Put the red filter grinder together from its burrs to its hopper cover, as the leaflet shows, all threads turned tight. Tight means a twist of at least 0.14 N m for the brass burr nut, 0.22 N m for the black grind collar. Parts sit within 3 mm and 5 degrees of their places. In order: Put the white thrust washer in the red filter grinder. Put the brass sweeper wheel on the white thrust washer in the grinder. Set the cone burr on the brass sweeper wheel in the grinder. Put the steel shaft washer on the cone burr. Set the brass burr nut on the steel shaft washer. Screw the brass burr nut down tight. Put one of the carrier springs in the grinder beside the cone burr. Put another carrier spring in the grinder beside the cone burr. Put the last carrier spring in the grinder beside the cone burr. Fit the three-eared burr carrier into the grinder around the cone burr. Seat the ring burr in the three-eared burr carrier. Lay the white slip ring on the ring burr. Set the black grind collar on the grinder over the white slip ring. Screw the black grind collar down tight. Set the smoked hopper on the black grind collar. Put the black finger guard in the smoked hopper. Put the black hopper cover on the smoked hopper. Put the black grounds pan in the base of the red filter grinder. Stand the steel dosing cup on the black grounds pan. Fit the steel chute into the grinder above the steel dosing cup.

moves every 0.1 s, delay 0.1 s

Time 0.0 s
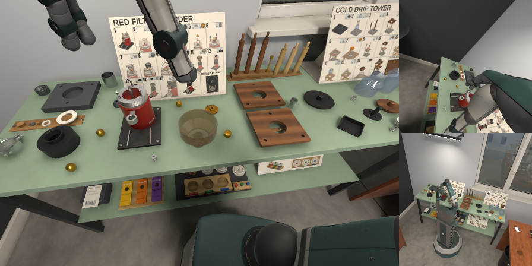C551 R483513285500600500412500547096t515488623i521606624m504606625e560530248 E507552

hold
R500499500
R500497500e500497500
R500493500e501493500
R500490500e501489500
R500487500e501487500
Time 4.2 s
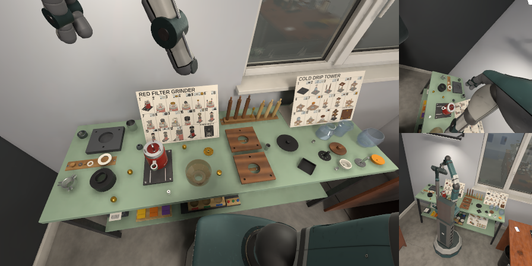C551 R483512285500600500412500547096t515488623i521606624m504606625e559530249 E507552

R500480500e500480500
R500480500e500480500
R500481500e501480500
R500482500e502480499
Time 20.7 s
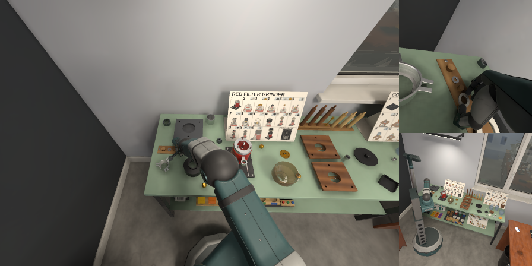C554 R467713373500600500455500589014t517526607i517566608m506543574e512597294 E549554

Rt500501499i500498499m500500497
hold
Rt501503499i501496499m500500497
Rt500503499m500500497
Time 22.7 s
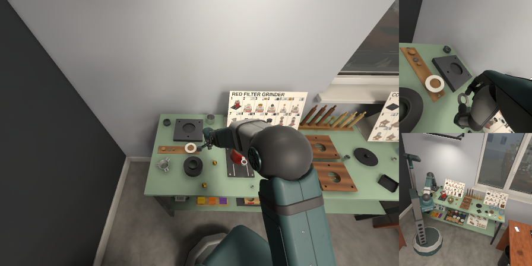C554 R512681366500600500477500597014t517527606i518566608m506544565e535560285 E549554

R553480493500510500500
R554482493499510499500
R554484494499510499500
R553488494500510499500
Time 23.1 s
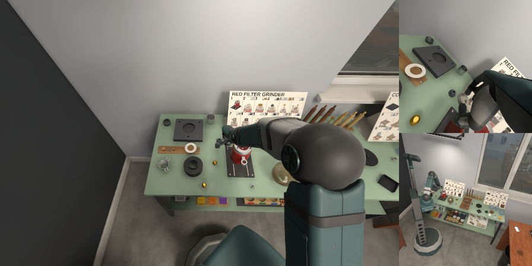C554 R534673363500600500492500600014t517527606i518566608m506544565e545552279 E549554

R551492494500510500500
R540502494499508500500
R526510496500504499500
R514509499500502499500
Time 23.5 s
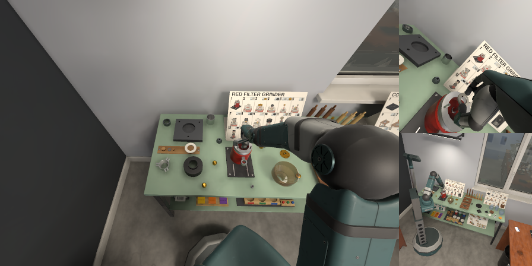C554 R553670361499600500506500600014t517527606i518566608m506544565e552549276 E549554

R506503500
hold
hold
R499501502502498499500
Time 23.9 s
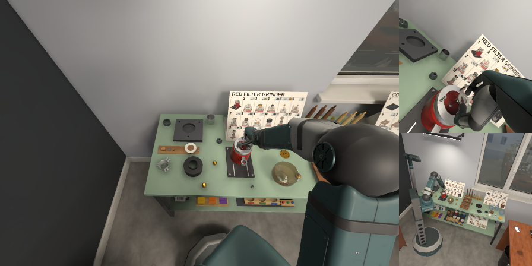C554 R557672360500600500508500600014t517527606i518566608m506544565e554550277 E549554

R498501503504497498500
R498502502504498498500
R498504501502498499500
R499508501501499499500
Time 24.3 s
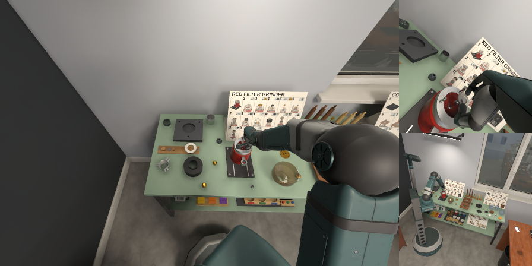C554 R556673362502600504505496600014t517527606i518566608m506544565e554551278 E549554

R500509501t500501499m500500499
R500506500t500501500i500499500
Rt500499500i500501500m500500501
Rt500496500i500503500m500500501
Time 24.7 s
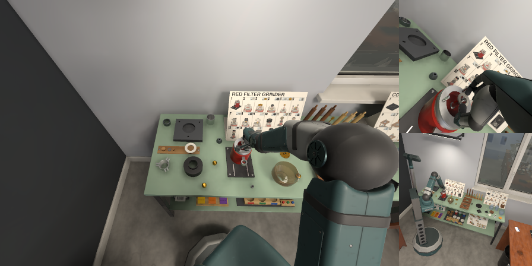C554 R556676362503600505504495600014t517527606i518566608m506544565e554553279 E549554

Ri500504500
Rt500498500m500499503
Ri499502500m500499505
Rm500500506
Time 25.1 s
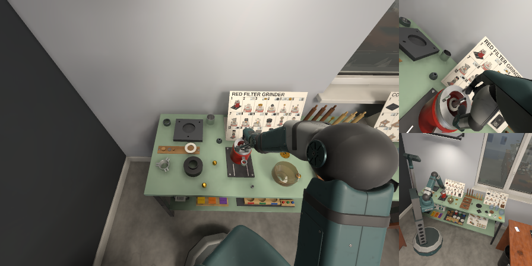C554 R556676362503600505504495600019t517523606i518570608m506544566e554553279 E549554

Rm500500505
Rm500500504
hold
R501498500
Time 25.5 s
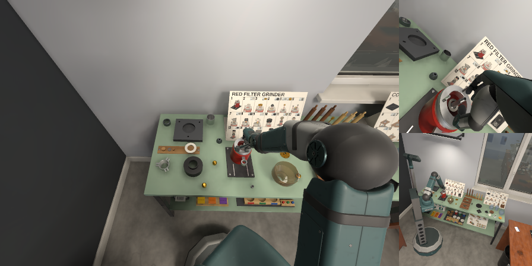C554 R556676362503600505504495600019t517524606i517570608m506544572e554553280 E549554

R502489500500501500500
R504480500500502501500
R514482500501506503500
R525491501501510504500
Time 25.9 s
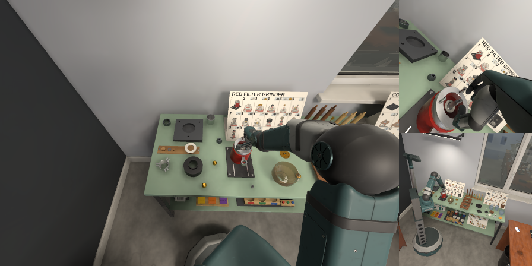C554 R557671362502600505505495600018t517524606i517571608m506543574e554550277 E549554

R533501503501514506500
R537508503502515507500
R540513502502516506500
R541516501502516506500
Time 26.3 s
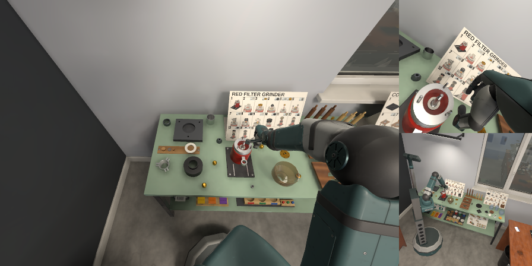C554 R569671363495600508525494597018t517524606i517571608m506543574e559551277 E549554

R541518501503516506500
R541519501503516506500
R541519501503516506500
R542521501503516506500
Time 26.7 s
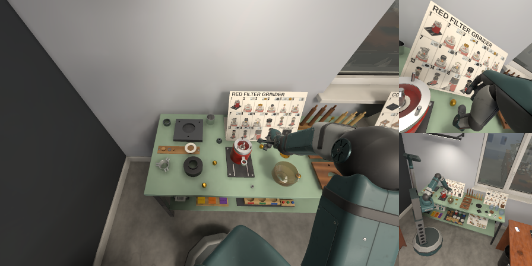C554 R584677364488599512545494589018t517524606i517571608m506543574e568557281 E549554

R542523502504516506500
R542524502504516506500
R543525501504515506500
R543527501504515506500
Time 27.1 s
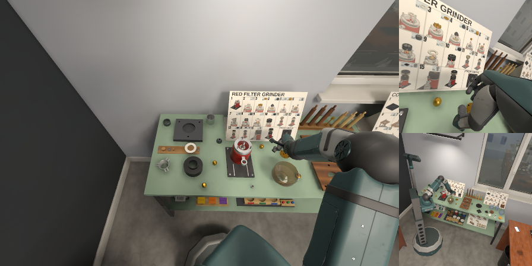C554 R601687365482596521565496576018t517524606i517571608m506543574e577566285 E549554

R541531501504514506500
R537533500504513505500
R526530500503509503500
R515524499502505502500
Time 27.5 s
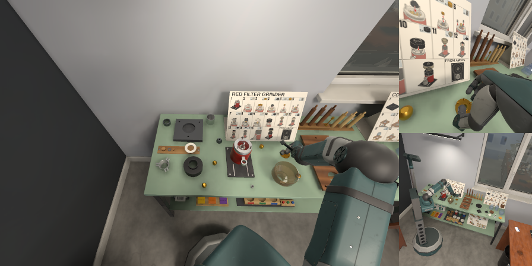C554 R618699367478593530580499560018t517524606i517571608m506543574e587580288 E549554

R507513499
R503504499
hold
hold
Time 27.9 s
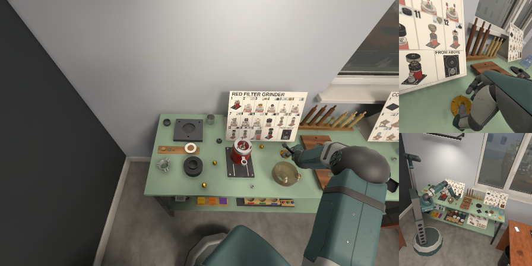C554 R624708367478592534584500554018t517524606i517571608m506543574e589586290 E549554

R500504500498497498500i500499499
R499508500496495497500t500503499i501497498m500500499
R499512501496495497500t500501500i500499500m500500501
R499513501497496498500t500503499i500497499m500500499
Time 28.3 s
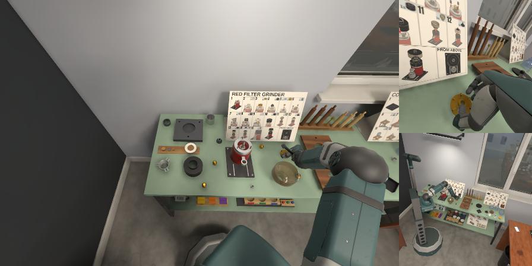C554 R624709367479593530582500557018t517524606i517570607m506543574e590588290 E549554

R499509500498497499500t501506499i501495499m500500497
Rt500508498i501493497
Rt500498501i500502501m500500501
Rt500501501i500497502m500500503
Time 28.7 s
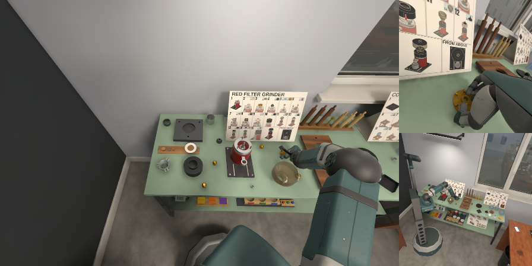C554 R623713367480594526579500561009t518530605i518565606m506543571e590591291 E549554

hold
hold
Rt500504500i500495500
Rt500502499i500496498
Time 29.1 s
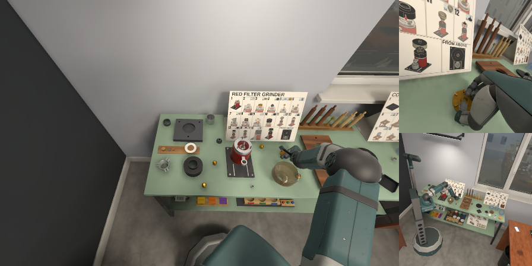C554 R623713367480594526580500561008t517530606i518563608m506543574e590591291 E549554

Rt501510495i502490494m500500497
R500500500500500500500t502516491i503484490
Rt502519490i504483489m500500497
Rt502518491i502483490m500500497
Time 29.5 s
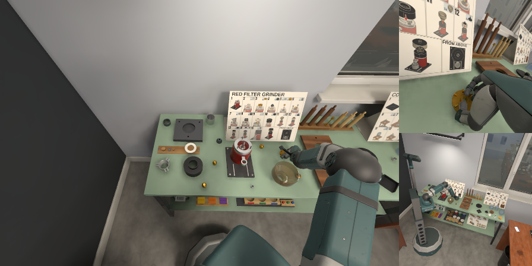C554 R623713367480594526580500561006t518532606i523561608m506543572e590591291 E549554

Rt502513494i497486492m500500497
Rt503514493m500500497
Rt501510495i502489494m500500497
Rt501509495i502491495m500500497
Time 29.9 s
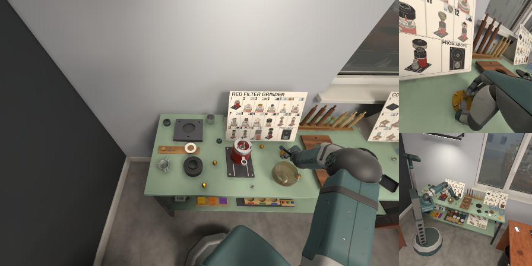C554 R623713367480594526580500561006t518532607i518562608m506543568e590591291 E549554

Rm500500497
R500500500498497498500m500500497
R500500500496494497500
R500500501494491495500
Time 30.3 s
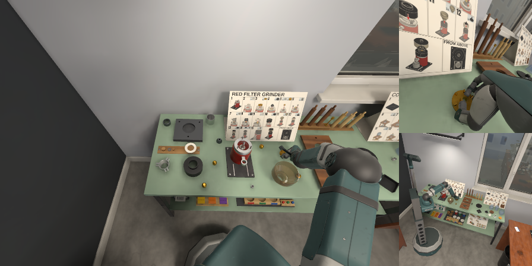C554 R623713367481595524578500563006t519531606i518562608m506543564e590591291 E549554

R500500501493489494500t499509496m500501499
R500500500493488493500
R500500500494487493500
R500500501494487492500
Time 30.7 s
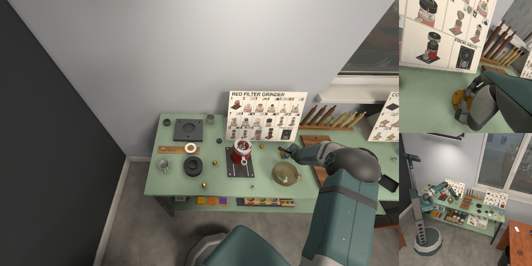C554 R624713366487599511566500575006t519532606i518562608m506544563e589590291 E549554

R500500501494487492500m500501499
R500500500495488493500
R500500500496488493500
R500500500496490494500
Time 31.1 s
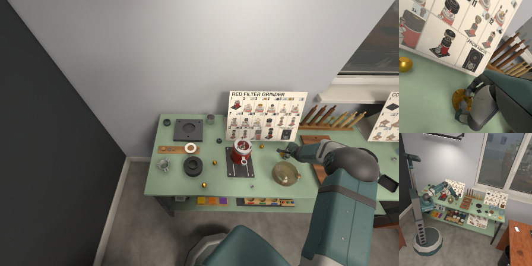C554 R624713366498600502551500586007t518532606i518562608m506545562e589591292 E549554

R500500500497493496500t500507497i501492496
R500501500499496498500t500503499i500497499
Rt500499500i500501500
R500501500500500500500t500496501i500503500
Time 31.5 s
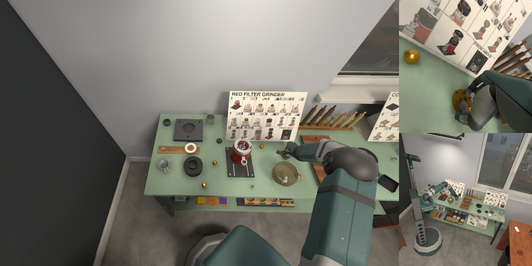C554 R624713366503600499543500590007t518532606i518562608m506545562e589591292 E549554

Ri500504500
Ri500503500
Rt499505500i500495500m500498512
Ri500495500
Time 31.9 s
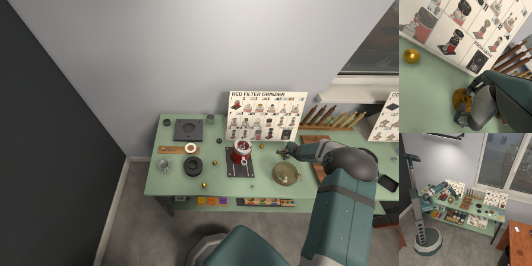C554 R624713366503600498543500590012t518528607i518565608m506545562e588591292 E549554

Rt500505499i501495500
Rt501502498i501497498
Rt501510494i502490494m500501498
Rt502517490i503484489m500500497
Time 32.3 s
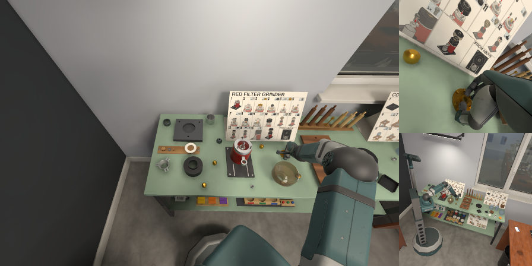C554 R624713366503600498543500590007t518531607i518562608m506543574e588591292 E549554

Rt502519490i503482489m500500497
Rt502518491i503483490m500500497
Rt501513494i502486493m500500497
Rt500509496i500490495m500500497
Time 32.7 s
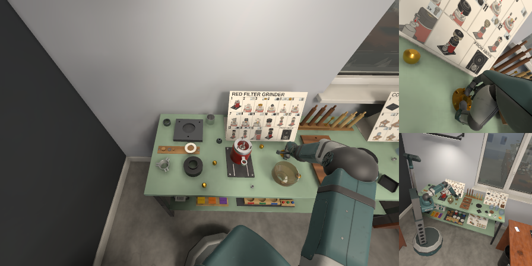C554 R624713366503600499543500590006t518532606i519562608m506544570e588591292 E549554

Rt500508496m500500497
R500498500m500500497
R499487500m500500497
R497474500
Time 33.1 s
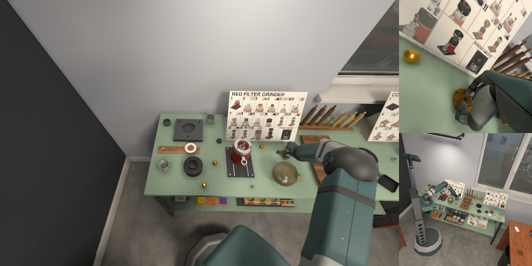C554 R624712366503600498543500590006t518532606i518561608m506544566e588591292 E549554

R489463499500498500500i502491495m500501497
R480457498500497500500t501510496i502490495
R472458498500496500500t501512494i502488493
R465462498500494500500t502514493i503486492
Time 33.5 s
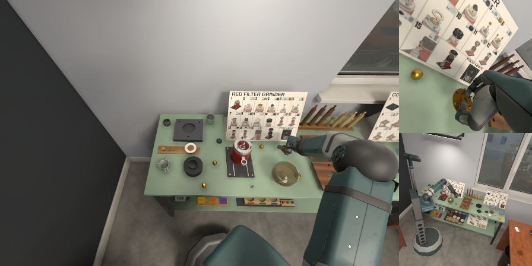C554 R618696366503600499540499592006t518532606i518561608m506545563e585578289 E549554

R459467498499493500500t501516492i503484491
R455470497499493501500t502517491i504483490
R454473497499493501500t502519490i502481488
R452475497500492500500
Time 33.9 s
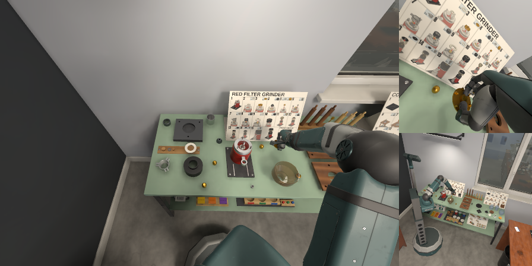C554 R603684365504600499532500595006t517532606i522561608m506545563e575563284 E549554

R451477497500491500500
R450479498499491500500
R449480498499491501500
R449482497500491501500
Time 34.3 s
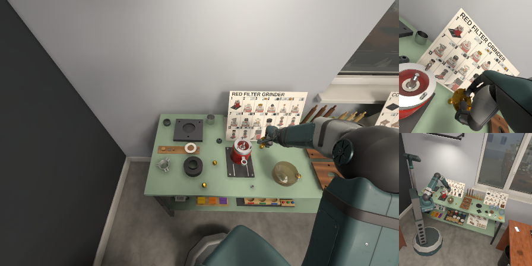C554 R580673363504600500518500598006t518532607i518561608m506545563e565554279 E549554

R449487497500491500500
R451493498500491500500
R463503499500493500500
R476511499499496501500
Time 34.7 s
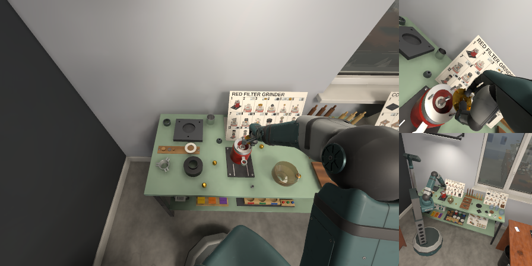C554 R560668362504600501504499600006t518532607i518561608m506545563e556549275 E549554

R488510499
R495503500500499500500
hold
hold
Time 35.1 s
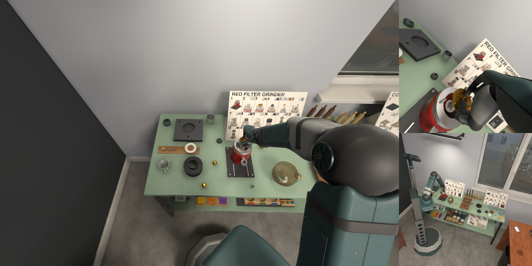C554 R556671362504600500501500600006t518532607i518561608m506545563e554550277 E549554

hold
hold
R501500500500498498500
R501501501501495496500
R500501501501494496500
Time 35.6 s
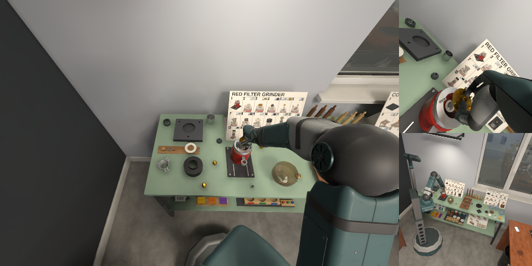C554 R556671362506600500499500600006t518532607i518561608m506545563e553550277 E549554

R500501500500495496500
R500504500500497498500
R500508500
R500511500
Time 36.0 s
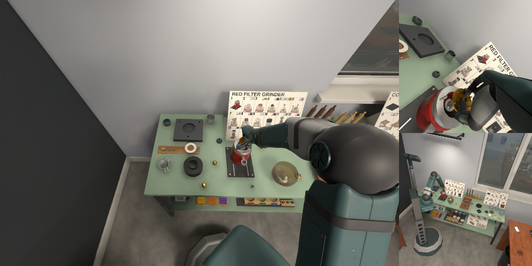C554 R556673362510600501493500600006t518532607i518561608m506545563e553551278 E549554

R500512500t501515493i503485491
Rt500505498i501495498
R500502500t500499500i500501500
R501501501500500500500t500496501i500504500
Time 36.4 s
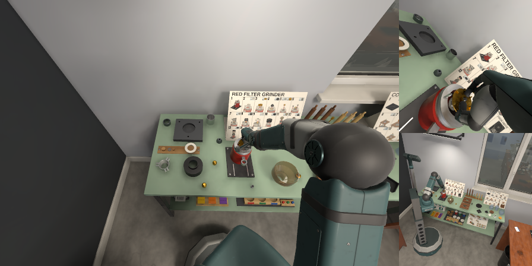C554 R556676362510600501493499600007t518531607i518561608m506545563e553553280 E549554

Rt500496500i499505500
hold
Rt500499499i499505501
Ri499506501
